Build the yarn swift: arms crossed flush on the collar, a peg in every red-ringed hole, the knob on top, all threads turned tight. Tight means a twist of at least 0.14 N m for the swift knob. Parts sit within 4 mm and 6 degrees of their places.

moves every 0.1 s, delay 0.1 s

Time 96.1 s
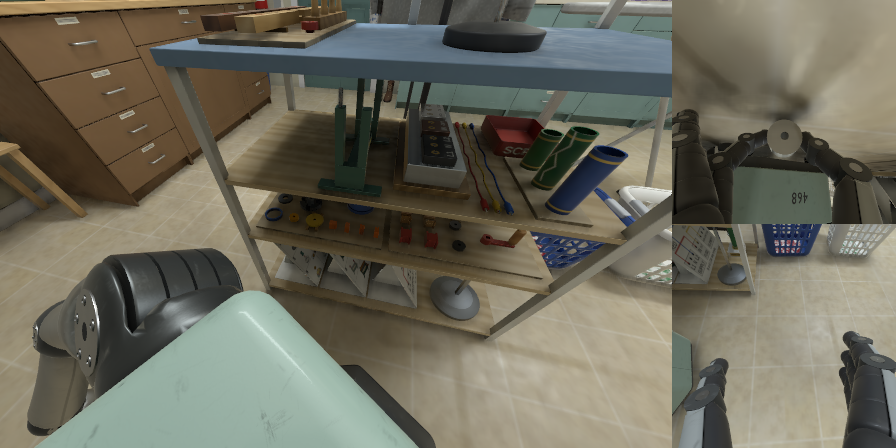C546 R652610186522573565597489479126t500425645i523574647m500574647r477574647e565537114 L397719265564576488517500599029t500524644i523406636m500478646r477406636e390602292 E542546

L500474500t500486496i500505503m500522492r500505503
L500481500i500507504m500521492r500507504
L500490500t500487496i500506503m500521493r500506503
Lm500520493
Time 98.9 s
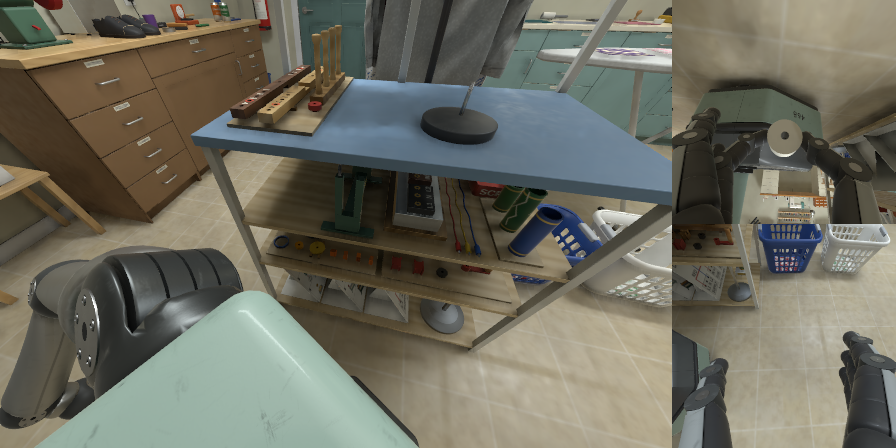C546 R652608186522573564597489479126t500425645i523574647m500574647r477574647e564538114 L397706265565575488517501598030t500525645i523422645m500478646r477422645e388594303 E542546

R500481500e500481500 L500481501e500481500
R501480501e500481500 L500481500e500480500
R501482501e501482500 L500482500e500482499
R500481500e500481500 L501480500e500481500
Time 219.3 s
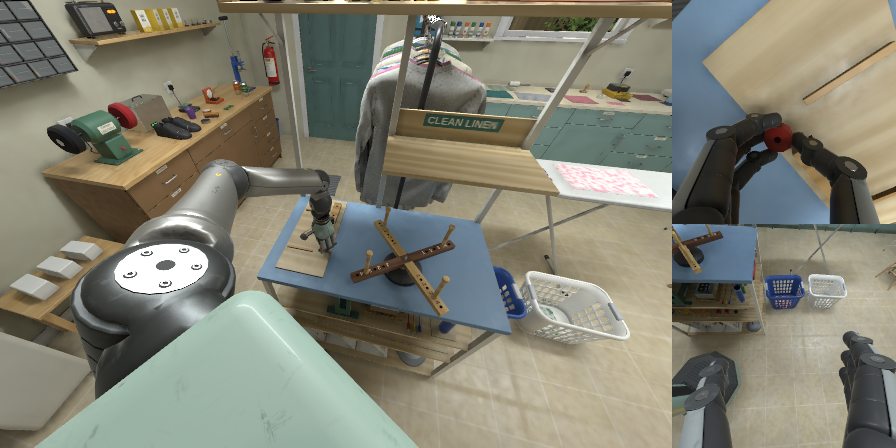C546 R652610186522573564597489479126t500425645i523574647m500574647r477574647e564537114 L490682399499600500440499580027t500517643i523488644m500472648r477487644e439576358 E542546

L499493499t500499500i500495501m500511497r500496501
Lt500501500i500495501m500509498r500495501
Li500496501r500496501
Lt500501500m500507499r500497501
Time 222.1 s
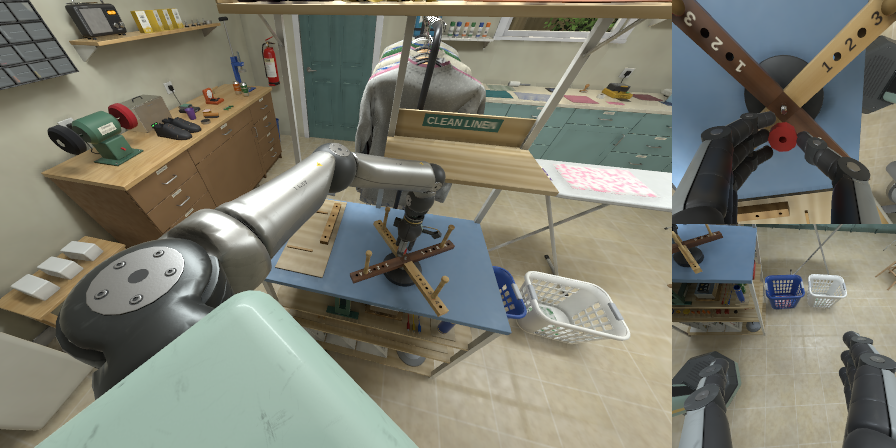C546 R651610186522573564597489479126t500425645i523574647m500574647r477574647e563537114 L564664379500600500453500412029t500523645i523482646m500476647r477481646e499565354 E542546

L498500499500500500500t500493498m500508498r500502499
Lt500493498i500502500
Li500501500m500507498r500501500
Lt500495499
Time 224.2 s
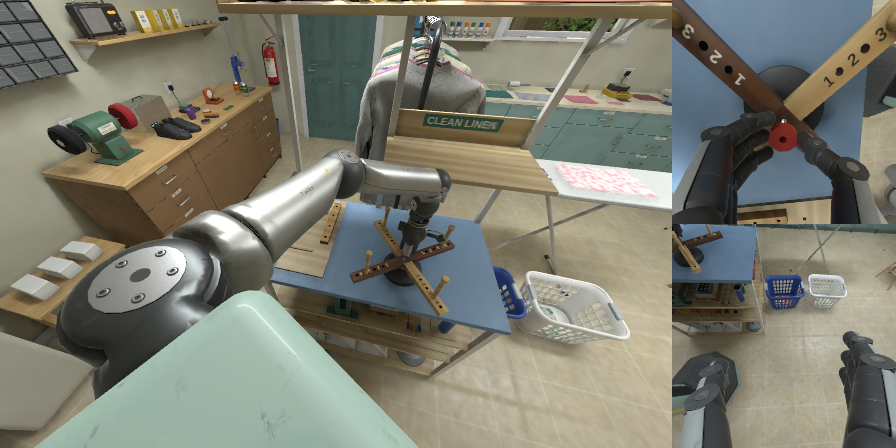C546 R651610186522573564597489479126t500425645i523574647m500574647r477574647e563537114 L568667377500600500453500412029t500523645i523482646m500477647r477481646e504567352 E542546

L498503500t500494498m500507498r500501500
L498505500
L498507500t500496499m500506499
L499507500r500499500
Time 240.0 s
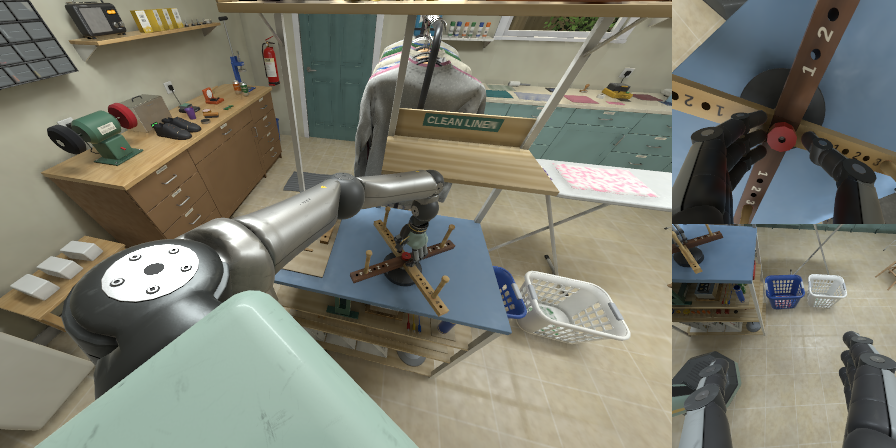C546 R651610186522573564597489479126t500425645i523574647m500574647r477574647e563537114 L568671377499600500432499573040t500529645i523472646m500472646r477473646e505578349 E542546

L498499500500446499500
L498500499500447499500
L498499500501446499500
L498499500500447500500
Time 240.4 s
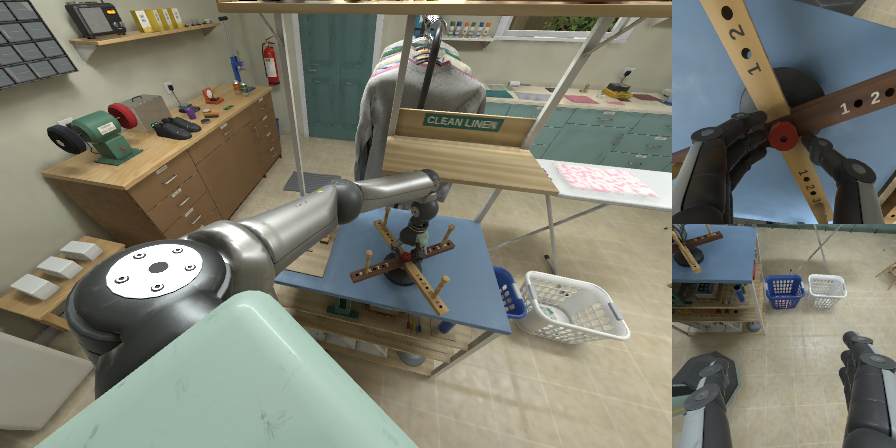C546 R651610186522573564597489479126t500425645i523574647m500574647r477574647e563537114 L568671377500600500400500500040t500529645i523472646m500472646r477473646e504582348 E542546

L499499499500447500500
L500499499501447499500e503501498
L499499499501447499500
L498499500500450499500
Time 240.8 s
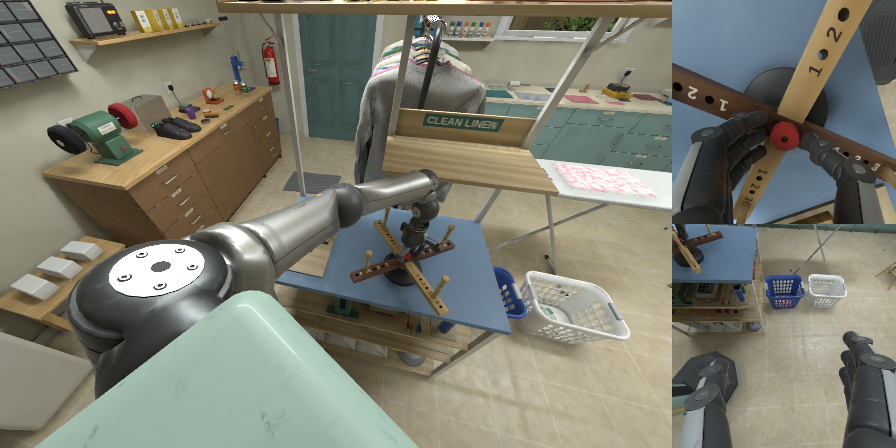C546 R651610186522573564597489479126t500425645i523574647m500574647r477574647e563537114 L568671377500600501431500428040t500529645i523472646m500472646r477473646e504583347 E542546

L498500499500469499500
L498499500500490500500
hold
hold
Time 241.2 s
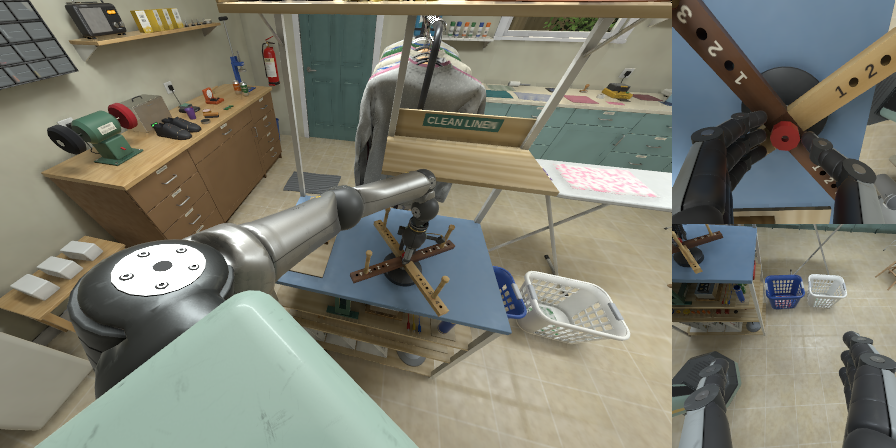C546 R651610186522573564597489479126t500425645i523574647m500574647r477574647e563537114 L568671377499600500463500407040t500529645i523472646m500472646r477473646e504585346 E542546

Lt500498500i500501500m500501500r500501500
Lt500495500i500505500m500504500r500505500
Lt500495500
Lt500495500i500505500m500504500r500505500
Lt500499500i500504500m500504500r500504500
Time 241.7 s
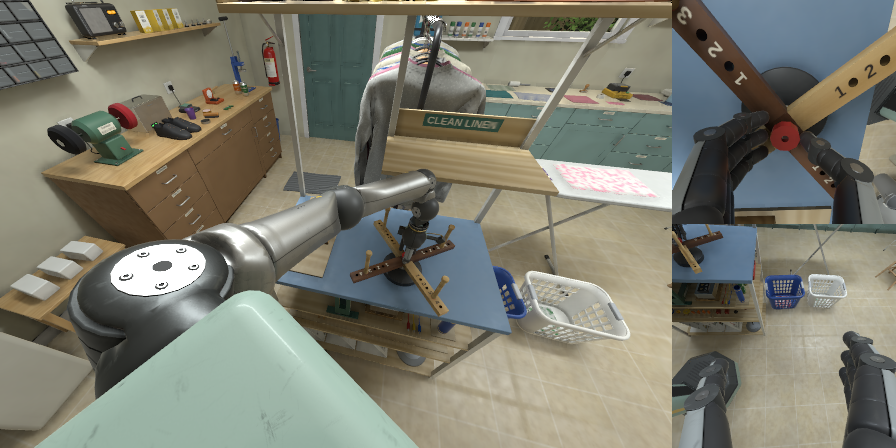C546 R651610186522573564597489479126t500425645i523574647m500574647r477574647e563537114 L568671377499600500463500407034t500526645i523476646m500475646r477476646e505584346 E542546

Lt500497499i500501500m500500501r500501500
Lt500490497i500503499m500503499r500503499
Lt500486495i500505498m500505498r500505498
L499499500500504500500t500490497i500503499m500503499r500503499
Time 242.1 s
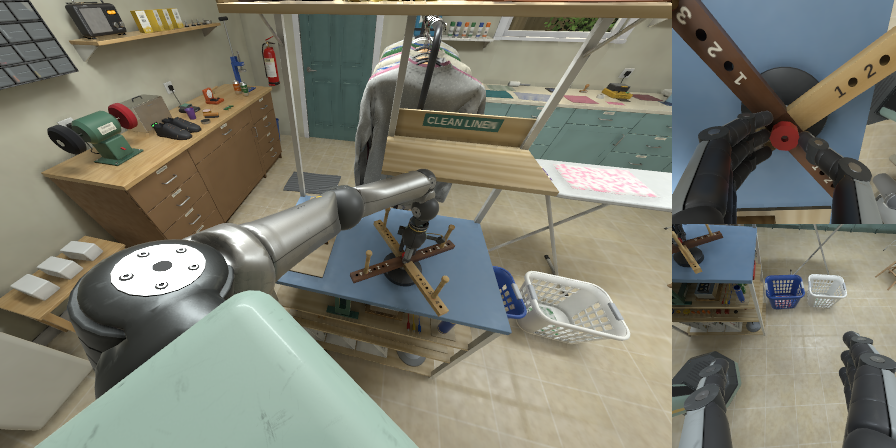C546 R651610186522573564597489479126t500425645i523574647m500574647r477574647e563537114 L568671377499600500463500407029t500524645i523479646m500477646r477480646e505584346 E542546

L500499501500522500500t500490497m500504499
L500499502500542500500t500490497i500501500m500505499r500501500
L500498502500552500500t500489496i500502499m500506498r500502499
L500498502500554500500t500488495
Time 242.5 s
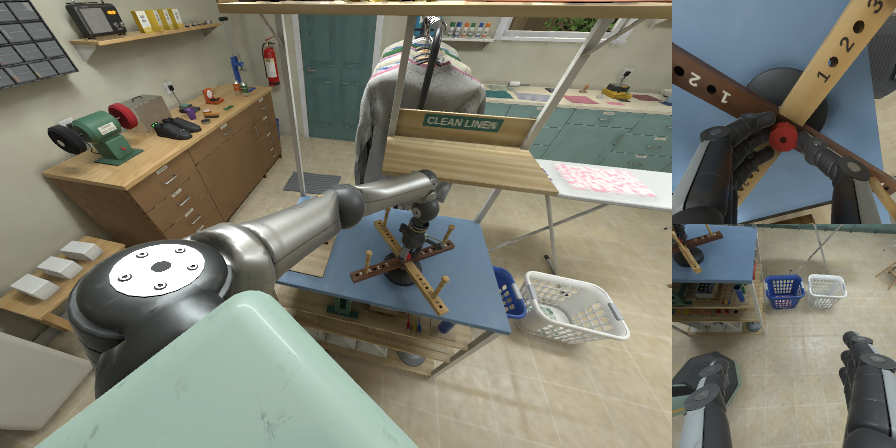C546 R651610186522573564597489479126t500425645i523574647m500574647r477574647e563537114 L568671377499600500427499431028t500522644i523482645m500477646r477482645e505584347 E542546

L500499502500554500500t500486495i500504499m500508498r500504499
L501498501500554500500t500487496i500503500r500503500
L502498501500554500500t500487496
L502498501499554500500
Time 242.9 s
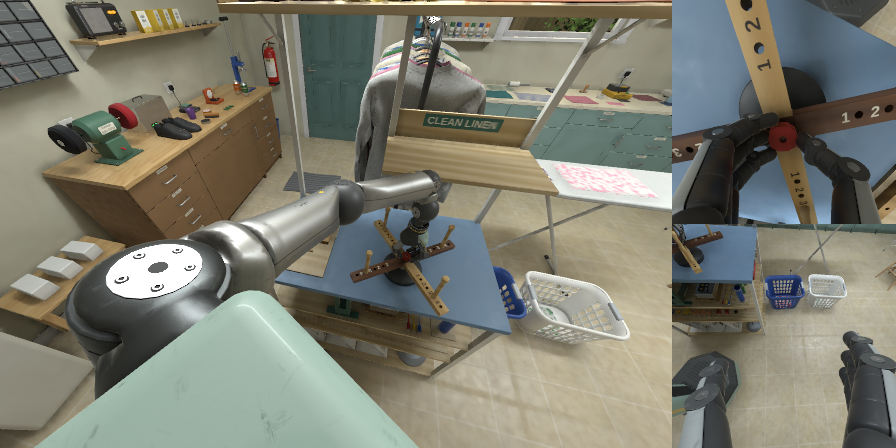C546 R651610186522573564597489479126t500425645i523574647m500574647r477574647e563537114 L568671377499600500400499505027t500522644i523485644m500477646r477486644e505582348 E542546

L502498500499554500500t500489497i500499501m500507499r500499501
L502499499500555500500t500492498i500498501m500506499r500498501
L502498499500554500500t500493498i500497501m500505499r500497501
L502498498500554500500t500495499i500497501m500504500r500497501
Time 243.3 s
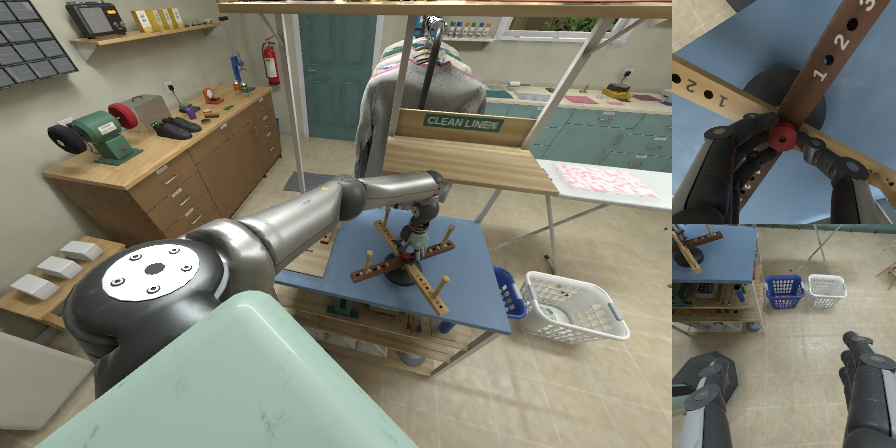C546 R651610186522573564597489479126t500425645i523574647m500574647r477574647e563537114 L569671377499600500436500577028t500521644i523485645m500476646r477485645e506579348 E542546

L501499498500554500500t500497499i500497500m500503499r500497500
L500499498499555500500t500498499i500497500r500497500
L500499497499555500500t500498499m500502499
L499499497500554500500t500497499m500504499e503490502
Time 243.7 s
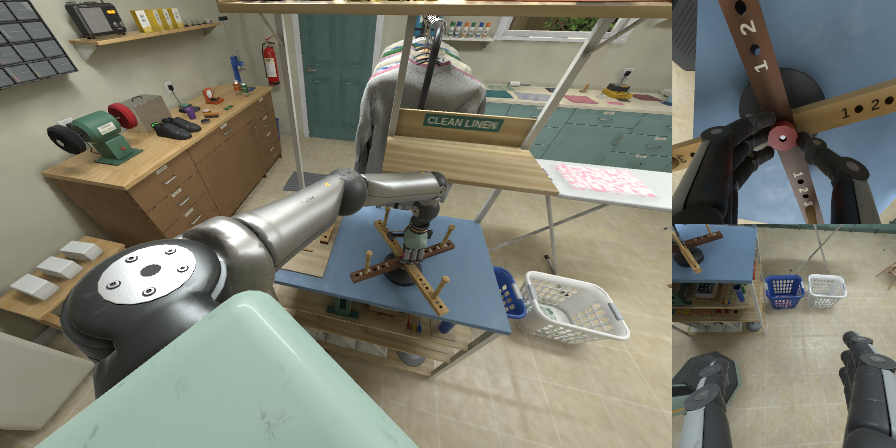C546 R651610186522573564597489479126t500425645i523574647m500574647r477574647e563537114 L569671377500600500512500599029t500522645i523481646m500476646r477482646e506576349 E542546

L499499498500554500500t500493498i500501500m500504499r500501500
L497499498500553500500t500489497i500503500m500506499r500503500
L497499499500553500500t500488496i500504499m500507498r500504499
L497499499500554501500
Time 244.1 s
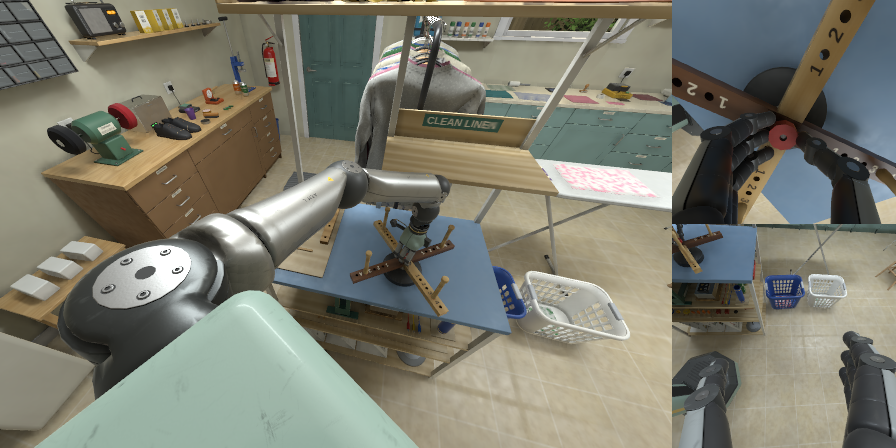C546 R651610186522573564597489479126t500425645i523574647m500574647r477574647e563537114 L569671376500600500580500560027t500522645i523482646m500477646r477483646e505572350 E542546

L496499499500554501500t500491498m500506499
L496499499499553501500t500494498i500499500m500505499r500499500
L496499500499553500500t500496499i500498501r500498501
L496499501500553500500t500497499m500504499
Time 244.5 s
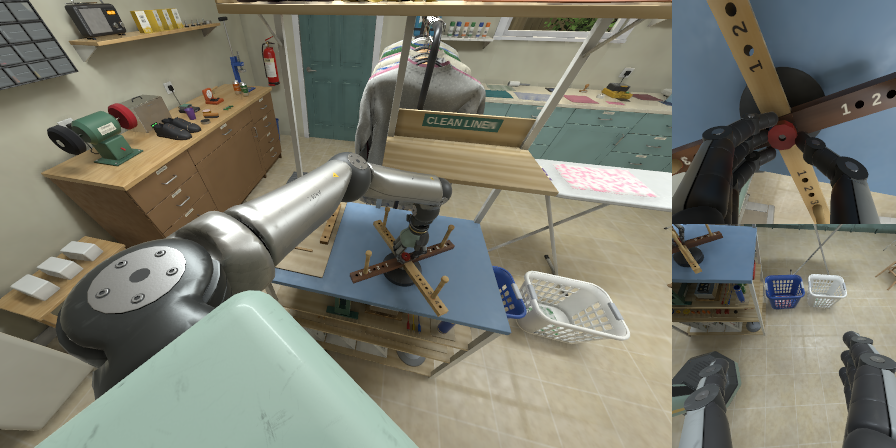C546 R651610186522573564597489479126t500425645i523574647m500574647r477574647e563537114 L569671376499600500598501483027t500521645i523484645m500476647r477484645e507567350 E542546

L496499501500553500500t500498499i500498501r500498501
L496499502500554500500i500498501
L497500502500554500500r500498500
L497499502500549500500t500496499r500499500
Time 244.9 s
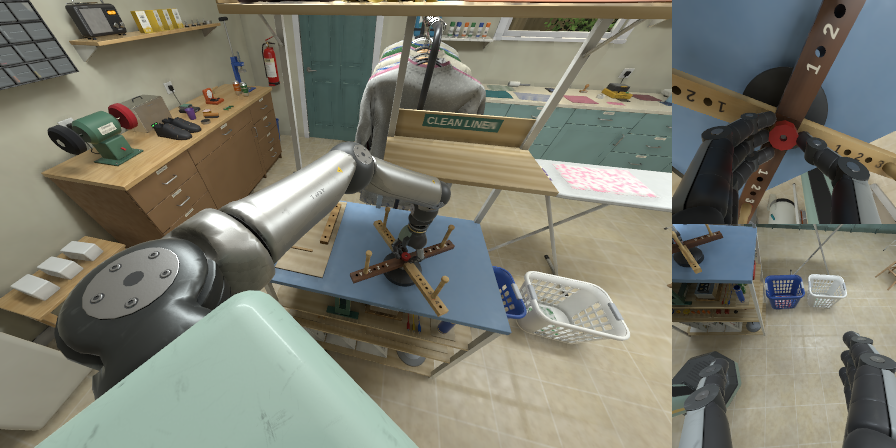C546 R651610186522573564597489479126t500425645i523574647m500574647r477574647e563537114 L568671376500600500554500416028t500523645i523482646m500477646r477482646e508562350 E542546

L497499502500531500500t500495499i500501500m500504500
Lt500493498m500504499r500501500
L498499501
hold
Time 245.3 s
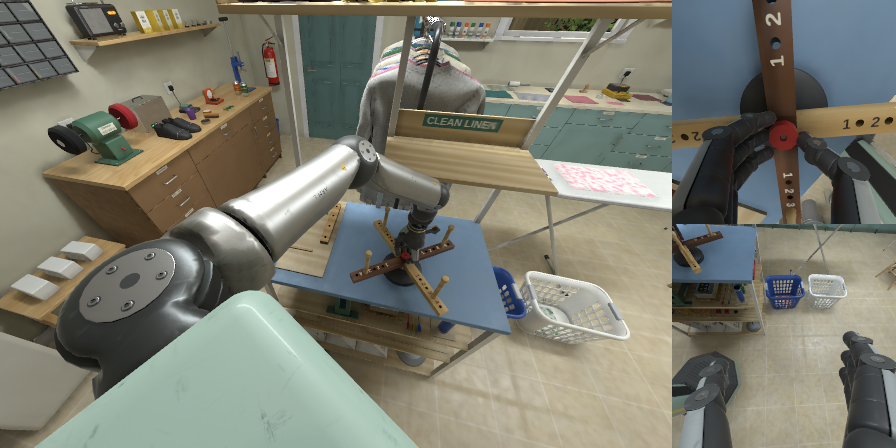C546 R651610186522573564597489479126t500425645i523574647m500574647r477574647e563537114 L568671376500600500519500402028t500522645i523482646m500477646r477482646e509559350 E542546

Lt500496499m500503499
Lt500499500m500501500
Lt500501500i500499500m500499500r500499500
Lr500498500
Lt500501500i500498500m500499500
Lt500501500i500498500m500498500r500498500
Lt500503500i500496500m500496500r500496500
Lt500505499i500492500m500495500r500493500
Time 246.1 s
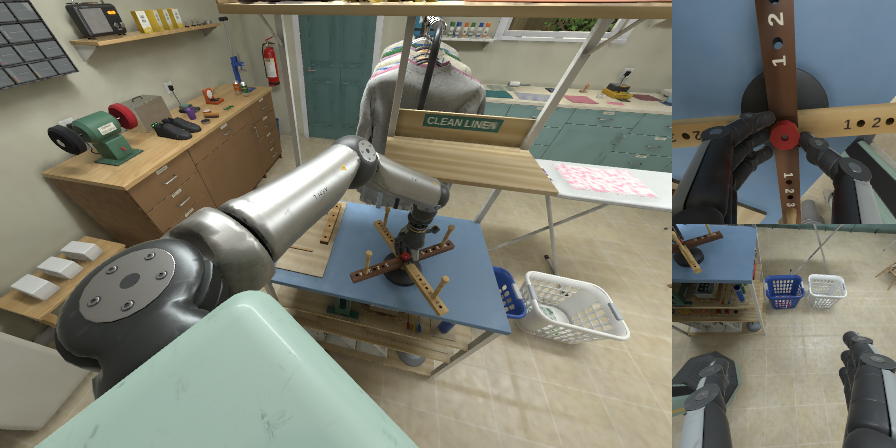C546 R651610186522573564597489479126t500425645i523574647m500574647r477574647e563537114 L568671377500600500520500402032t500525645i523480646m500475647r477481646e509559350 E542546

Lt500506499m500497500r500493500
Lt500503500m500499500r500495501
L499499499500497500500r500497501
L500499499500478500500
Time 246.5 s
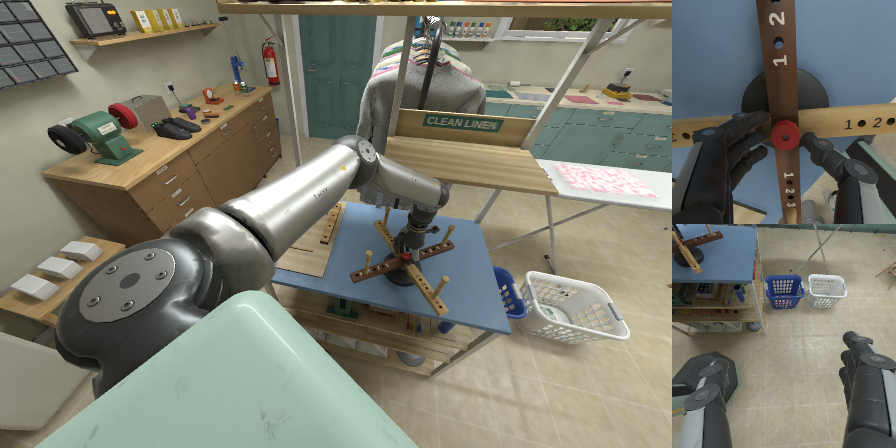C546 R651610186522573564597489479126t500425645i523574647m500574647r477574647e563537114 L568671377500600500521500402041t500530645i523473646m500472647r477474646e509559350 E542546

L500499499500457500500
L499500500500448500500
L499500501501447499500
L499500500501447499500
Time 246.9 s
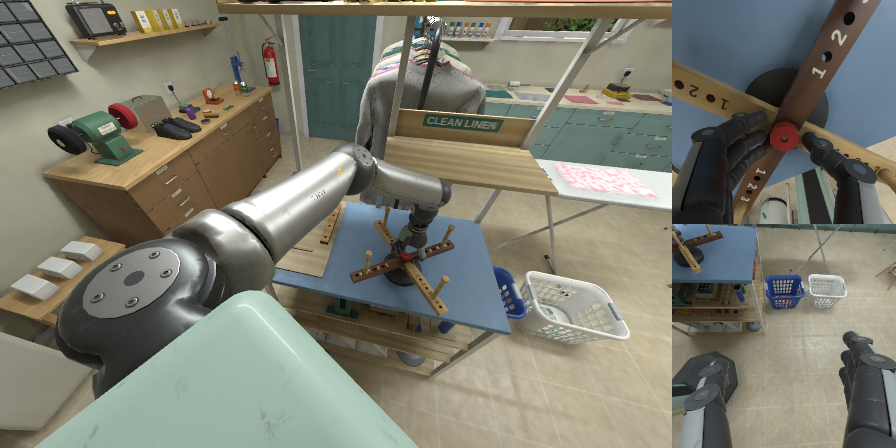C546 R651610186522573564597489479126t500425645i523574647m500574647r477574647e563537114 L568671377500600500575500434040t500530645i523473646m500472647r477473647e508563350 E542546

L499499500500447499500
L500499500500447500500
L499499500500446500500
L500499500501447499500
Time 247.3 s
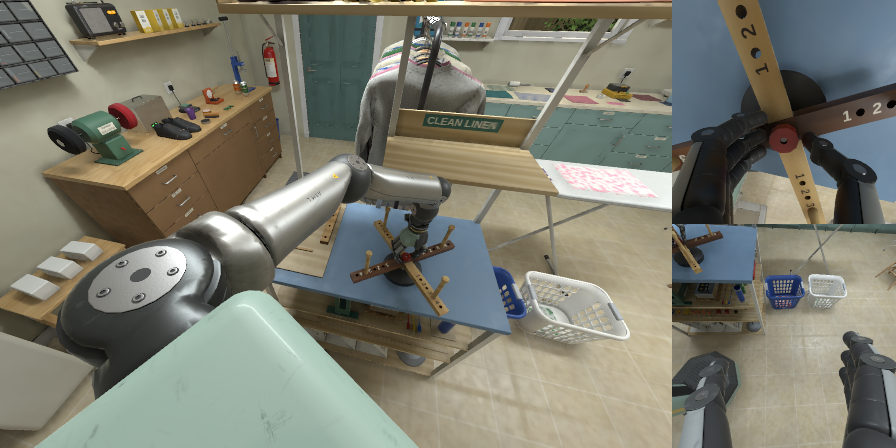C546 R651610186522573564597489479126t500425645i523574647m500574647r477574647e563537114 L569671377500600500600500508040t500530645i523473646m500472647r477473647e507568350 E542546

L499500501501447499500
L498500500500447500500
L497499500500447500500
L498499500500446499500
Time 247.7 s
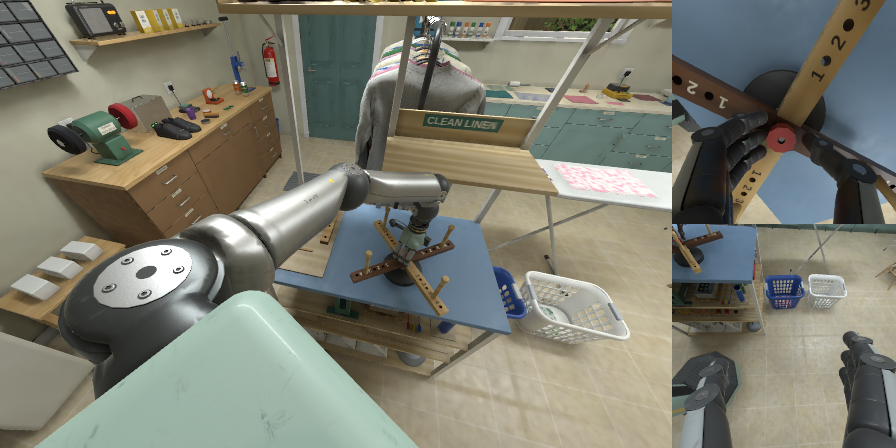C546 R651610186522573564597489479126t500425645i523574647m500574647r477574647e563537114 L569671377500600500562500578040t500530645i523473646m500472647r477473647e506573349 E542546

L499499500501446499500
L498500500500447500500
L498499500500447499500
L498499499500447499500
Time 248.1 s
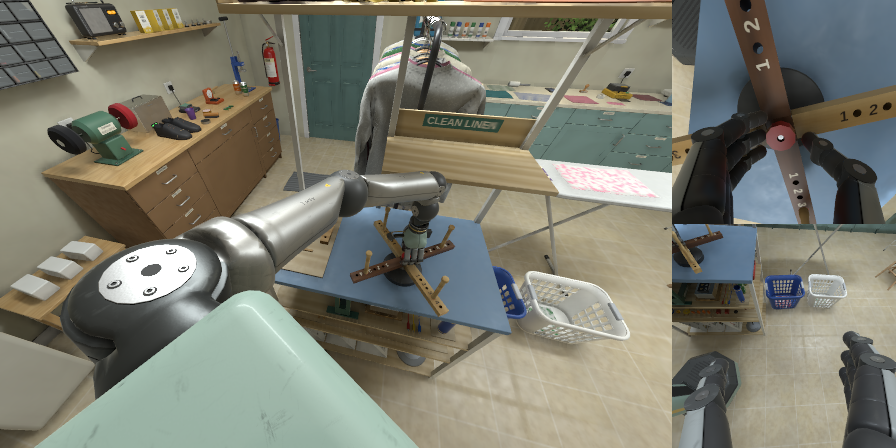C546 R651610186522573564597489479126t500425645i523574647m500574647r477574647e563537114 L569671377500600500486500599040t500530645i523473646m500472647r477473647e506576348 E542546

L498499500501446499500
L498499499501447500500
L498499499500447499500
L499499499500446499500
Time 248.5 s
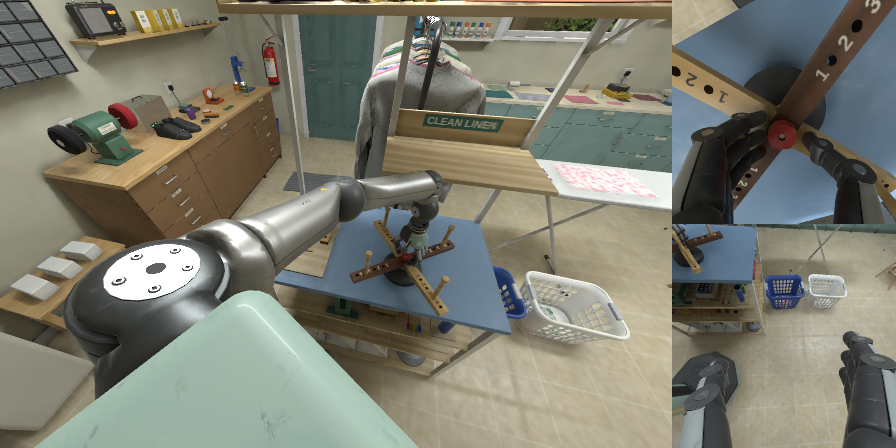C546 R651610186522573564597489479126t500425645i523574647m500574647r477574647e563537114 L569671377500600501418499558040t500530645i523473646m500472647r477473647e505580348 E542546

L498500499500446499500
L499499499500447499500
L498499499500447499500
L498499499500447500500
